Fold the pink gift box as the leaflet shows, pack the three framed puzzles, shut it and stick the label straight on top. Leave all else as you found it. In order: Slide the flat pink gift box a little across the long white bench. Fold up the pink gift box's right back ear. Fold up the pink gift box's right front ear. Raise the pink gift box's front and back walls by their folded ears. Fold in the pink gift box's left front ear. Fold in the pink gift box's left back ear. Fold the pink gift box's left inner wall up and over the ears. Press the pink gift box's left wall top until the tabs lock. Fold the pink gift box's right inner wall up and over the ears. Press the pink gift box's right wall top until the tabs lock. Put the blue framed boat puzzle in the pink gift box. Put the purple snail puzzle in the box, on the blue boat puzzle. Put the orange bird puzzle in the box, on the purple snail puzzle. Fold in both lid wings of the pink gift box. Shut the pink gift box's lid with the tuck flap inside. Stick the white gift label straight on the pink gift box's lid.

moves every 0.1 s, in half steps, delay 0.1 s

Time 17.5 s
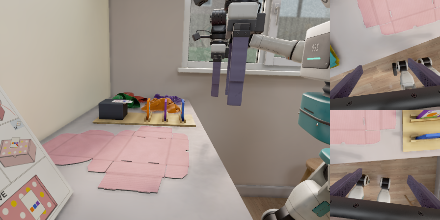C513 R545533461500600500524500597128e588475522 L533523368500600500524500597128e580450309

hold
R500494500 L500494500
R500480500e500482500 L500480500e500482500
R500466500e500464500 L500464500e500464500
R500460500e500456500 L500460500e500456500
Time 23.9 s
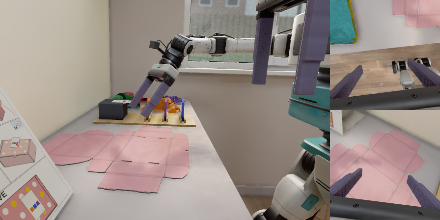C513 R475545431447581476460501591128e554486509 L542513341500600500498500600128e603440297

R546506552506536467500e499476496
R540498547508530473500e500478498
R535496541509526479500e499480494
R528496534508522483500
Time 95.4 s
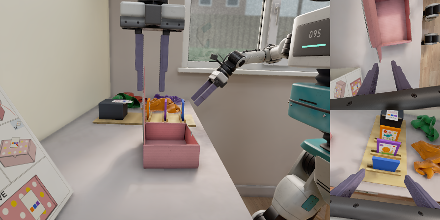C513 R532550509433574502501499600112e638491552 L489520375499600501600501507036e554468338

R460542501498500516500
R458544499498500512500
R460540499499500506500
R466530500
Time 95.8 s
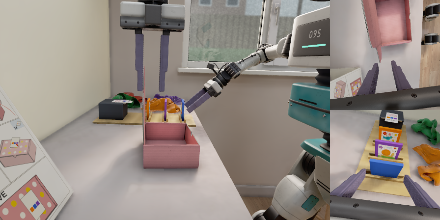C513 R523559509426568501501500600108e630490553 L489520375499600501600501507036e554468338

R476522499
R488510498
R496504499
hold
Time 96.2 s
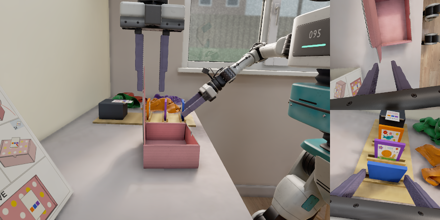C513 R519563509426567501501500600108e622489553 L489521375499600501600501507036e554468338

R500500500500500500494
hold
hold
hold
R500500502500500500494
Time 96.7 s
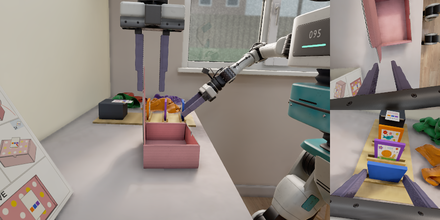C513 R519563509426567501501500600102e622489553 L489520375499600501600501507036e554468338

hold
R500500500500500500494
hold
R502500500500500500494
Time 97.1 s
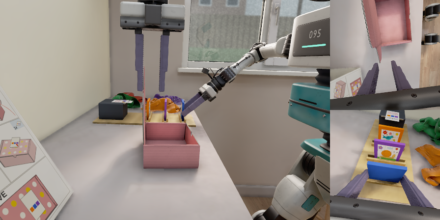C513 R519563509426567501501500600090e622489553 L489521375499600501600501507036e554468338

hold
R500500500500500500494
hold
R500496500
R500486500
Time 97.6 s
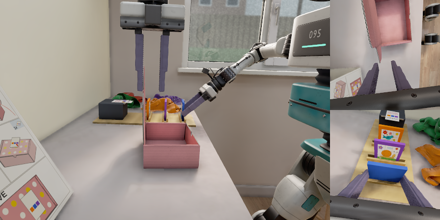C513 R519563509426567501501500600087e622489553 L489521375499600501600501507036e554468338

R499470496
R498454488500500498500
R494448471501500492500
R486448448502498484500
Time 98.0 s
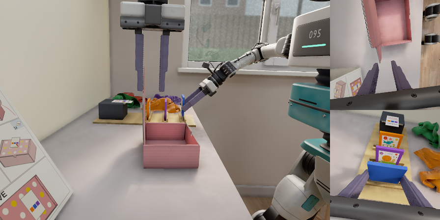C513 R518556507427568501501500600087e624489553 L489520375499600501600501507036e554468338

R479456431501498476500
R474470420500498470500e374468474
R468480415500498466500
R466488415501496462500
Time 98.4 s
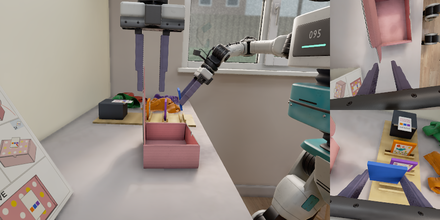C513 R514547492441581500500499600087e604483550 L489521375499600501600501507036e554468338

R464488415501496462500
R466490415501496462500
R469492413501498464500e397468408
R473494410500498466500e406476399
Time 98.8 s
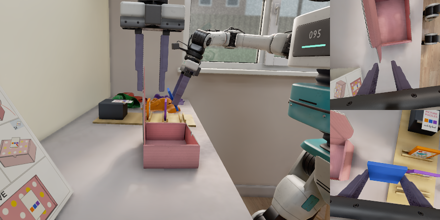C513 R506545474467595500497499600087e576475535 L489520375499600500600501507036e554468338

R482496407502498470500e420486399
R492500402499498474500e432496399
R499502397499498476500e444504400
R505504396501498478500e451506395
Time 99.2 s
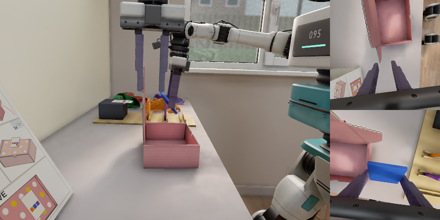C513 R503544456488599500495499600087e558472513 L489521375499600501600501507036e554468338

R507508396501498480500e459508392
R507510396501498480500
R506516402500498484500
R505524412499500490500
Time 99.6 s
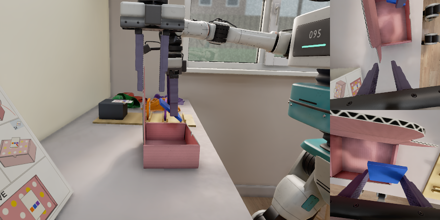C513 R504546430507600501493499600087e549474489 L489521375499600501600501507036e554468338

R505526432499500496500
R504520456
R501512478
R499506492500500500500
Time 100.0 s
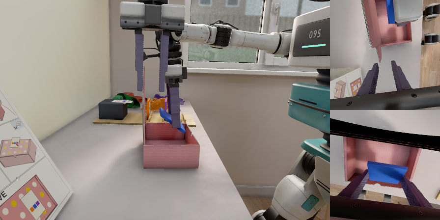C513 R505551417510599501493500600087e547479474 L489521375499600501600501507036e554468338

hold
hold
hold
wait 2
R498498502
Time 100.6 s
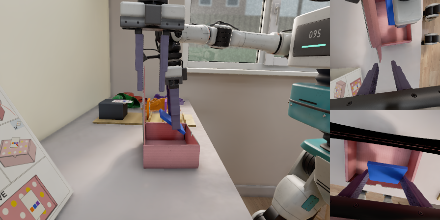C513 R505551417510599501493500600087e547480473 L489521375499600501600501507036e554468338

hold
hold
hold
R502512498500500500508
R506526497
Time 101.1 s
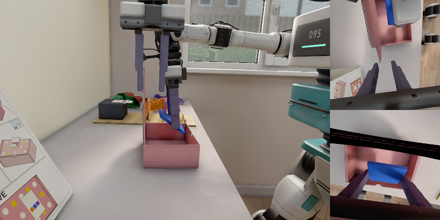C513 R505551417510599501493500600087e547479473 L489521375499600501600501507036e554468338

R511546495e498518500
R511560495e500522502
R509562495e498530498
R502554498e499526494
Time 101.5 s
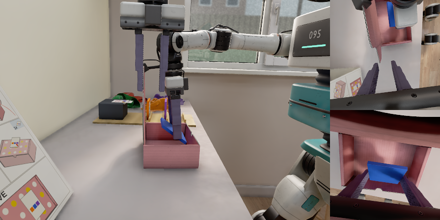C513 R507560416510599501493500600087e547483473 L489521375499600501600501507036e554468338

R498544498
R496536499
R496532499500500500508
R498532500500500500514
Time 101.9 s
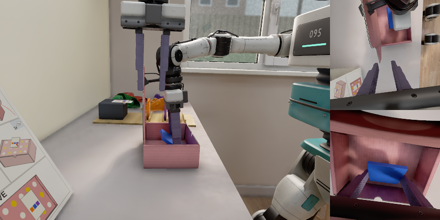C513 R507568416511599501493500600088e547488471 L489520375499600501600501507036e554468338

hold
hold
R498490502
R498470502
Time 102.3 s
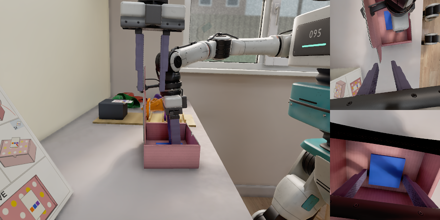C513 R506572416511599501493500600102e547490471 L489520375499600501600501507036e554468338

R496438503
R495416509500500502500
R493416525501500508500e501444536
R490428547500500514500
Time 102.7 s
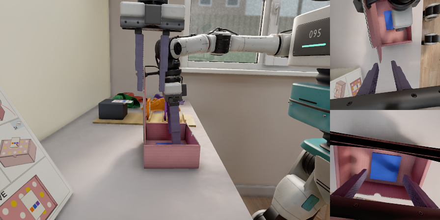C513 R506560417510599500493500600102e547484473 L489520375499600501600501507036e554468338

R493448572499502520500
R497468590499502526500
R503484601498502528500
R509490604499502526500e543478618
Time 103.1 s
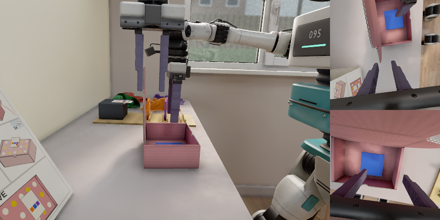C513 R504548431494600500494499600102e550474493 L489520375499600501600500507036e554468338

R511494604501502524500e553482610
R511496602501502524500e559494604
R511496604499502526500e568502599
R511496604499502526500
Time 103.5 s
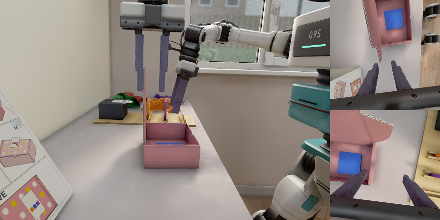C513 R506547454474597500496499600102e561471518 L489521375499600501600500507036e554468338

R513500604501502526500
R513504604500502528500
R511506604500504530500
R513508604500504532510
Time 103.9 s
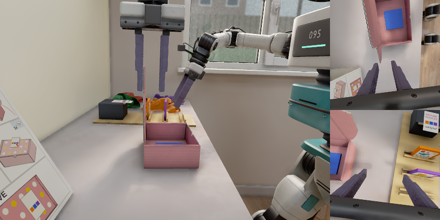C513 R508546474457590500497499600102e581475539 L489521375499600501600500507036e554468338

R513508604500502532500
R511508600500502532500
R511508588498504528500
R509506570499502522500
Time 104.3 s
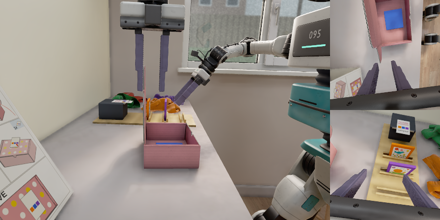C513 R511548499434575500500499600102e608485551 L489520375499600501600500507036e554468338

R505504543500502514500
R501502520
R501500508
hold
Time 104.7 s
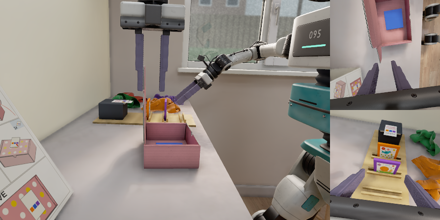C513 R513549509426567501501500600112e621488553 L489520375499600501600501507036e554468338

R500500500
hold
hold
hold
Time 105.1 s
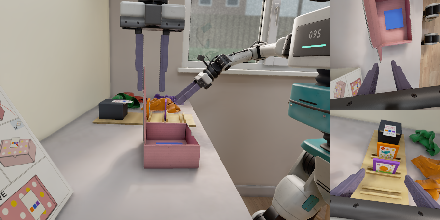C513 R513549509426567501501500600112e621488553 L489521375499600501600501507036e554468338

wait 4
R494510499
R484520500500500500496
R470534500
R460542499
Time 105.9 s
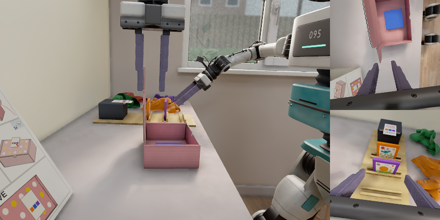C513 R511551509426567501501500600112e619488553 L489520375499600501600501507036e554468338

R456544498
R460540501e447496491
R468530500e457494492
R478518499
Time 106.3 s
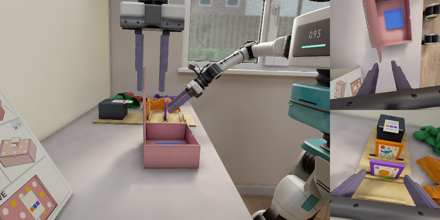C513 R502560509426568501501500600108e607487551 L489520375499600501600501507036e554468338

R490510501
hold
hold
R500498500500500500494
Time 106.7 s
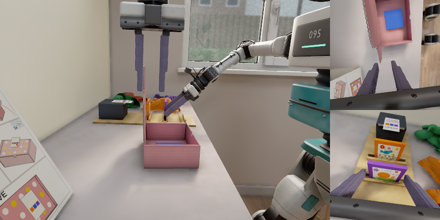C513 R499563509426567501501500600108e603487550 L489521375499600501600501507036e554468338

hold
R500500500
R500500500500500500494
hold
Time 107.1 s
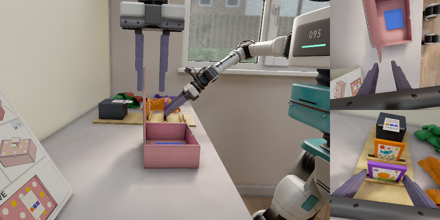C513 R499563509426567501501500600096e603487550 L489521375499600501600501507036e554468338

R500500500500500500494
hold
R500500500500500500494
hold
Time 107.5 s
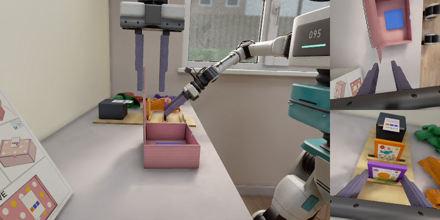C513 R499563509426567501501500600087e603487550 L489521375499600501600501507036e554468338

R500500500500500500494
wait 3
R500492500
R500480498
R503462492500500498500
R504450482501500496500
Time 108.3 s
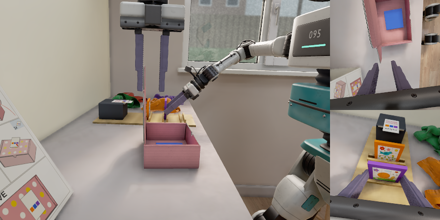C513 R499561509426567501501500600087e604487550 L489521375499600501600501507036e554468338

R509446461502500488500
R514450439501498480500
R510462423502498472500e433460475
R507476416502498468500e412452461
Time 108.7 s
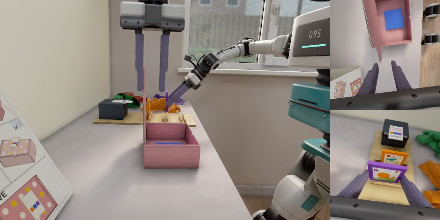C513 R501550501432573501501499600087e601483550 L489520375499600501600501507036e554468338

R503486416501498464500
R501490413501496462500
R501490413501496462500
R501490413501496462500
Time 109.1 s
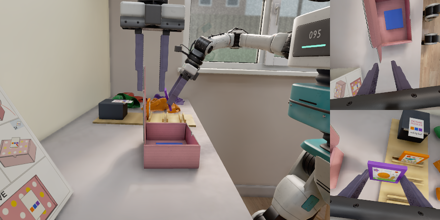C513 R502546485450587501499499600087e581474539 L489520375499600501600501507036e554468338

R501492411501498464500e420474413
R502494407500498466500e427482408
R504498402500498470500e435492405
R507502398499498474500e444500404
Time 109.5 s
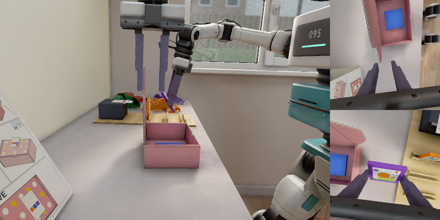C513 R502544463480598501496498600087e563468520 L489520375499600501600501507036e554468338

R509504398499498478500e450504401
R509506396501498480500
R507508396501498480500
R507512398500498482500
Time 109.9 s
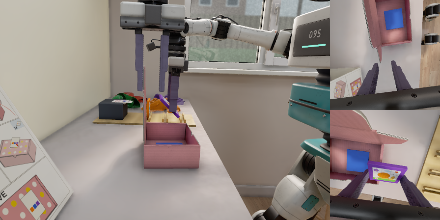C513 R504545441499600501494499600087e552469498 L489521375499600501600501507036e554468338

R506520406500498486500
R506526420499500492500
R505524444e497514447
R502518470
